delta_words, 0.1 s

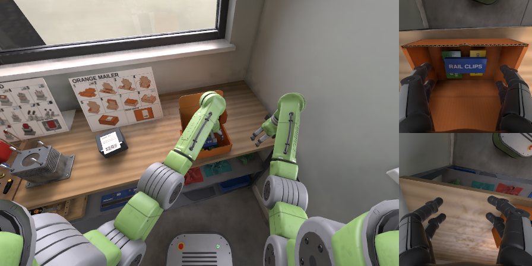R 317 614 448, -3 99 14, -89 4 -45, 84, tips 18 -50 147, 18 50 147, -18 50 146, -18 -49 147. L 35 611 448, -4 99 15, -98 -1 -21, 126, tips 18 73 147, 18 -72 147, -18 -73 147, -18 73 147. Base. Head 0 52. Camera 1564, 0 79 61, 100 0 0

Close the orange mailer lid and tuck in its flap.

R left 31 up 5 away 11 tipaway 6 ccw 21 tipleft 2 open 1t500500500i500500500m500500500r500500500 L right 13 up 44 near 17 tipaway 8 cw 11 tipleft 7 close 14t500489500i500510500m500510500r500490500 B500500500
